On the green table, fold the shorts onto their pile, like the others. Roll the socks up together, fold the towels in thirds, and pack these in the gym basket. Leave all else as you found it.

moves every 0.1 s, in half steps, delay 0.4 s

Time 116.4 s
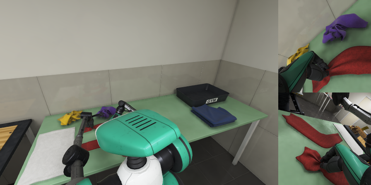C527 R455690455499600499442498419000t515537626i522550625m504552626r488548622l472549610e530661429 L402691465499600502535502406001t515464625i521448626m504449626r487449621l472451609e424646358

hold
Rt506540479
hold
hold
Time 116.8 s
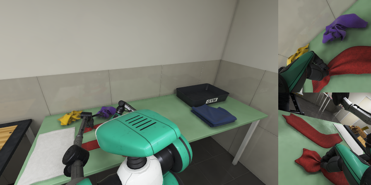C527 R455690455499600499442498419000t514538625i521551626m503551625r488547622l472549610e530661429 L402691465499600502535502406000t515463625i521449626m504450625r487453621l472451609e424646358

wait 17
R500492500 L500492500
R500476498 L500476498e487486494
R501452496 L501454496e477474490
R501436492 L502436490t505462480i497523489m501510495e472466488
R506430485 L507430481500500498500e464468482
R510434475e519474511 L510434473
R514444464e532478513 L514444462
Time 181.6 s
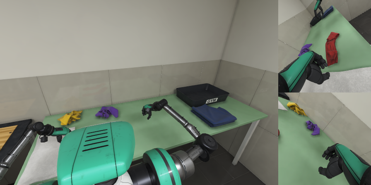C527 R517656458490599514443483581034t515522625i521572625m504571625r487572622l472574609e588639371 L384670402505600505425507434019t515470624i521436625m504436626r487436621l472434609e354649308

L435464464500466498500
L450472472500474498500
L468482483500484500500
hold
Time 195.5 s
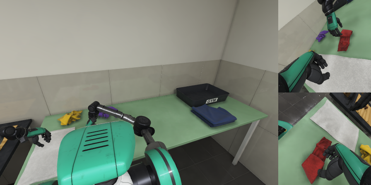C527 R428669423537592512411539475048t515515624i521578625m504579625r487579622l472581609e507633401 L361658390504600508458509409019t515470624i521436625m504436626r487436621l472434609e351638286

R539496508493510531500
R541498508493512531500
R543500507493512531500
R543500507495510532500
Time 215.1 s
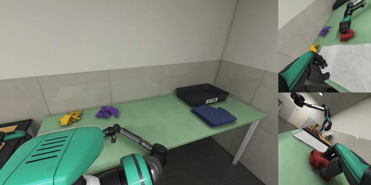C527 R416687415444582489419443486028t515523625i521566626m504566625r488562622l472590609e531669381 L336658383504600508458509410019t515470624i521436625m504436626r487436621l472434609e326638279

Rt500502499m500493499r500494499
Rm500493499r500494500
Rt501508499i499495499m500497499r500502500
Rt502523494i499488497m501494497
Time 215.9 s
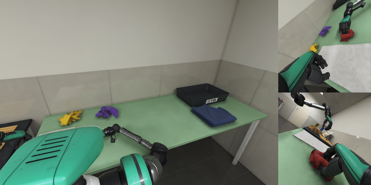C527 R416688415445583490419444485020t515526625i521562626m504559627r487552622l472590609e531667382 L336658383504600508458509410019t515470624i521436625m504436626r487436621l472434609e326638279

Rt504530486
Rt504531485m500487494l501499500
Ri498478491r500497500l501501500
R510506504
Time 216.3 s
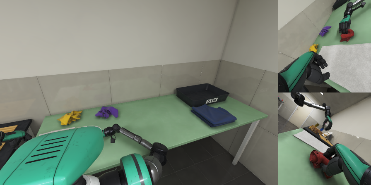C527 R416687415445583490419444485010t515535623i521561625m504560626r487555622l472589609e531667382 L336658383504600508458509410019t515470624i521436625m504436626r487436621l472434609e326638279

R519504507501500496500
R533500511i501477491
R544498517501502494500
R550498518501502494500
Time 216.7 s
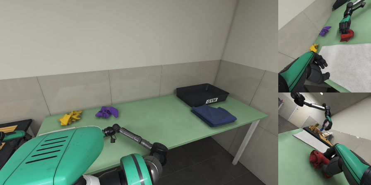C527 R416687415445583490419444485010t515535623i520561626m504559626r487555622l472586610e531667382 L336658383504600508458509410019t515470624i521436625m504436626r487436621l472434609e326638279

R552498520501500494500r501497499
R550496520501500494500
R546494519501500492500
R528486512503498482500
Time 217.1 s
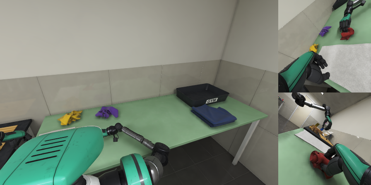C527 R421687417446584490418445485009t514535623i517561626m504559626r487555623l472587610e534666381 L336658383504600508458509410019t515470624i521436625m504436626r487436621l472434609e326638279

R508478503504496472500t505531485m501488495
R490470498507496467500e476454535
R481470495508496463500e466452537
R477472494508496463500t505532485e458456538
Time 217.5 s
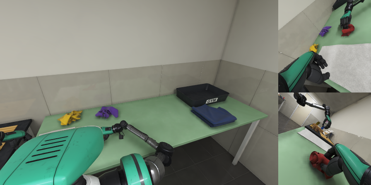C527 R431686421449586491416448485009t514535623i517561626m504558626r488554623l472587610e539664379 L336658383504600508458509410019t515470624i521436625m504436626r487436621l472434609e326638279

R475478492507496465500
R473482492509494465500r500498499
R471480489509494465500m501488494
R471484489509496465500
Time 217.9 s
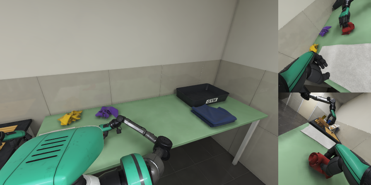C527 R431681421469595494407468480008t515535623i517560625m504558626r488553622l472587610e535656385 L336658383504600508458508410019t515470624i521436625m504436626r487436621l472434609e326638279

R471488489509496465500
R469492489511496465500t504532484
R467494489511496465500m500489495
R465496489511496465500
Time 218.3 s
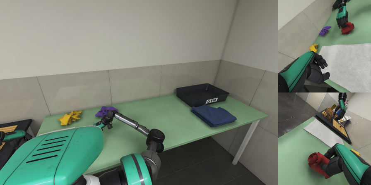C527 R427677420493600498403493476008t515535623i517560625m504557626r488553622l472587610e524649392 L336658383504600508458508410019t515470624i521436625m504436626r487436621l472434609e326638280

R466500487511494465500
R466502487511494465500m501489495r500498500
R468506487511496465500
R466508487511496465500
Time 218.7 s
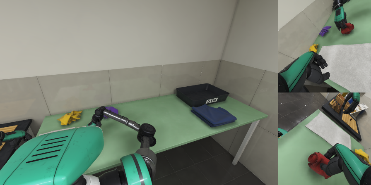C527 R421676418517598505405518474008t516535623i517559625m504557625r488552622l472587610e510642396 L336658383504600508458508410019t515470624i521436625m504436626r487436621l472434609e326638280

R466514487513496466500i503479492e416472483
R466518487513494466500
R467522489513494468500
R473518490510496475500t501532484i499479491m501489495
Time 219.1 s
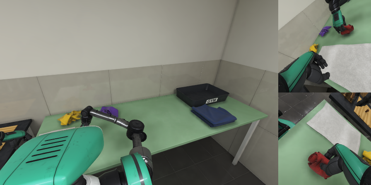C527 R415676416540591513414542472007t517536623i517559625m504556625r488551622l472587610e494636396 L336658383504600508458508410019t515470624i521436625m504436626r487436621l472434609e326638280

R483512493507498483500t501533484
R492504497
hold
R500498498502500500500
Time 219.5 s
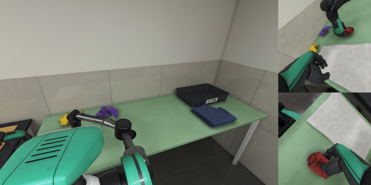C527 R409679414560577521427564474007t519535623i521558626m504556625r488551622l472587610e476632392 L336658383504600508458508410019t515470624i521436625m504436626r487436621l472434609e326638279

hold
hold
R498504500
R498506500500500498500
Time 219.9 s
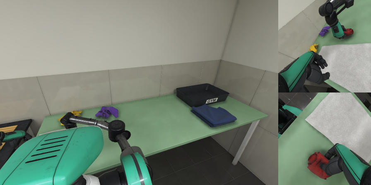C527 R407680413566572524433570475006t518536623i516558625m504556626r488551622l472587610e470632389 L336658383504600508458508410019t515470624i521436625m504436626r487436621l472434609e326638279

R496508499
R496508499
hold
hold
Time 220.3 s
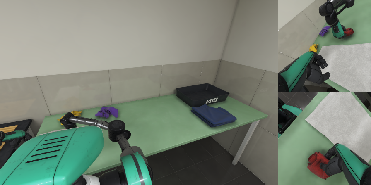C527 R407680413566571524433570476006t518536623i516558625m504556626r488551622l472587610e470632389 L336658383504600508458509410019t515470624i521436625m504436626r487436621l472434609e326638279

hold
R500498498t502531485
R500496498t500515495i504492498m500503500r499508502l501503499
R500494498498500500500t497480504i504522504m499524503r498535504l501508497
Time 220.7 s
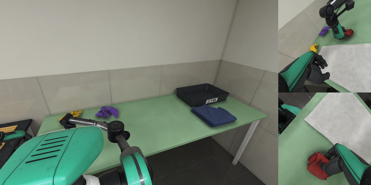C527 R406682413566571525433571476006t518536623i516558625m504556626r488551622l472587610e469632389 L336658383504600508458508410019t515470624i521436625m504436626r487436621l472434609e326638279

R500494500498500502500t498458501i501536501m500545500r499548501l499513495
R500496500497500504500t498451497i502544496m500539499r499536498l500510496
R498494500499500506500t500469496i502528495m500521498r500517497l501506497
R498494498499500506500t500488497i502512497m500510498r502511497l500506497
R498492498497500506500t500499500
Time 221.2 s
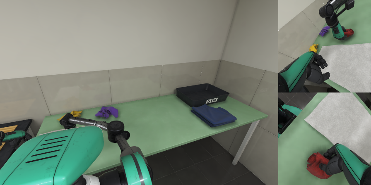C527 R406681413566571524433570475029t516527626i520571629m504572628r486574626l472592608e469632389 L336658383504600508458509410019t515470624i521436625m504436626r487436621l472434609e326638279

R498492498497500506500
R498490500497500508500
R496482497496500512500
R496472497494500515500
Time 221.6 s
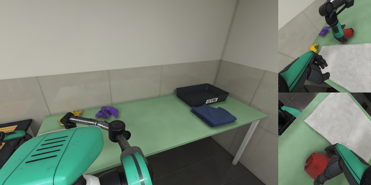C527 R406680413563574523431568475096t515487623i521606624m504604626r487604623l472603603e470632389 L336658383504600508458509410019t515470624i521436625m504436626r487436621l472434609e326638279

R498460500493500521500
R502454502489500529500
R510454504487502532500e557496521
R516460504487504532500
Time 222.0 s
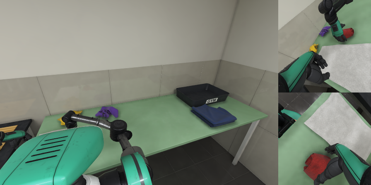C527 R405678412558578521427562473096t515488623i521606624m504606625r488607622l472604602e472632390 L336658383504600508458509410019t515470624i521436625m504436626r487436621l472434609e326638279

R519462507489504531500
R519464507489504531500
R521468507487504532500
R523474508487502532500
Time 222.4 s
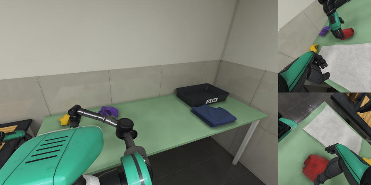C527 R405670412542590515416544469096t515488623i521606624m504606625r488607622l472604602e481631393 L336658383504600508458509410019t515470624i521436625m504436626r487436621l472434609e326638279

R523482508489502533500
R521486507489500531500
R515492506490500523500
R510496504494500513500
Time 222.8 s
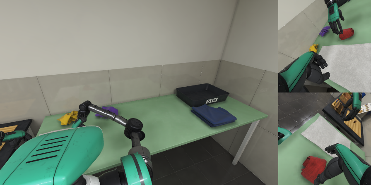C527 R408663413520598507407522469096t515488623i521606624m504606625r488607622l472604602e493634396 L336658383504600508458509410019t515470624i521436625m504436626r487436621l472434609e326638279

R504498501497500506500
hold
hold
R504512501499498506500
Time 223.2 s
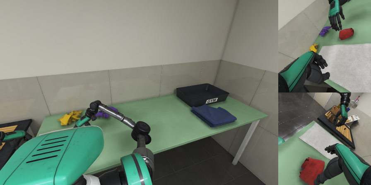C527 R411661415502600501405502468096t515488623i521606624m504606625r488607622l472604602e504640397 L336658383504600508458509410019t515470624i521436625m504436626r487436621l472434609e326638279

R510528502496494512500
R516546502493490517500
R518558503491486521500e536546487
R516566502491488521500
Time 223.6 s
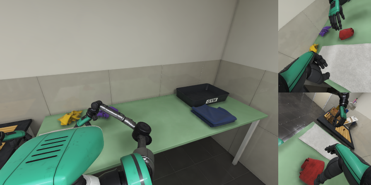C527 R411661415500600500405500468096t515488623i521606624m504606625r488607622l472604602e505641396 L336658383504600508458509410019t515470624i521436625m504436626r487436621l472434609e326638279

R514566502491492519500
R508566501494496515500
R504564501496498510500
R502548500497500506500
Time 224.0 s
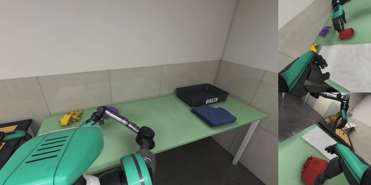C527 R414671415488599495409486462096t515488623i521606624m504606625r488607622l472604602e511648395 L336658383504600508458509410019t515470624i521436625m504436626r487436621l472434609e326638279

R500530500
R500512500500500502500
hold
hold
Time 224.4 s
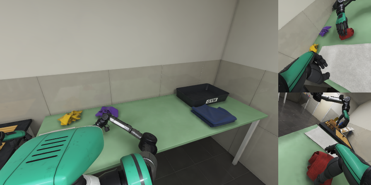C527 R415684415479597490411477460096t515488623i521606624m504606625r488607622l472604602e515657392 L336658383504600508458509410019t515470624i521436625m504436626r487436621l472434609e326638279

hold
R500500498t500504501i500497501m500497500r500497500l500498501
Rt500510501i500492501m500492500r500492500l501494503
R500502500500502498500t500514501i500489501m500488500r500488500l501492504
Rt500512501i500487500m500488500r500489500
R500502500500500500500i500488500m500488500r500489500l500494503
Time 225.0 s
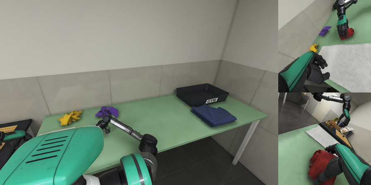C527 R415686415478597490412475460096t515488623i521606624m504606625r488607622l472604602e515659391 L336658383504600508458508410019t515470624i521436625m504436626r487436621l472434609e326638279

Ri500488500m500488500r500489500l500493503
Rt499502498i500488500m500488500r500488500l500491502
Rt500507499i500488500m500488500r500488500l500489501
R500500500t500510500i500488500m500488500r500488500l500488500
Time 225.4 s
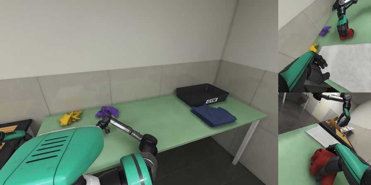C527 R415687415478597490411476461077t515501626i521593625m504594625r488594622l473596606e515659391 L336658383504600508458508410019t515470624i521436625m504436626r487436621l472434609e326638279

Rt500511500i500489500m500488500r500488500l500489500
R500502498t500511500i500495500m500495500r500495500l500488500
Rt500511500i500496500m500495500r500495500l500495500
R502502500t500511500l500496500
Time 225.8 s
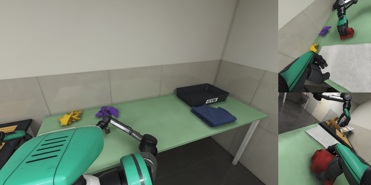C527 R415687415478597490411476460056t515507625i521578625m504579625r488579622l473585609e515660391 L336658383504600508458508410019t515470624i521436625m504436626r487436621l472434609e326638279

Rt501512498i499491498m500494499r499493500l500493500
R500502500t502525492i499482495m500490497r499491500l500490500
R500502500t503529489i499480494m500488496r500491500l500491500
Rt502519494i500486496m500492498l500494500
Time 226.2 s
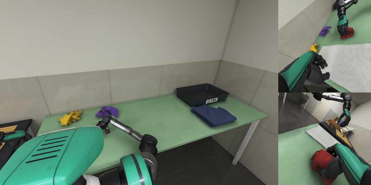C527 R415687415478597490411476460035t515519625i521569626m504569626r488569622l472571609e515660390 L336658383504600508458508410019t515470624i521436625m504436626r487436621l472434609e326638279

R502502500t501512497i500489498m500495499r500495499
R500504500t501508498i500491498l500497500
Rt501507498i499492498m500495499r500495499l500497500
R500504500t500505499i499493498r501495499l500497500
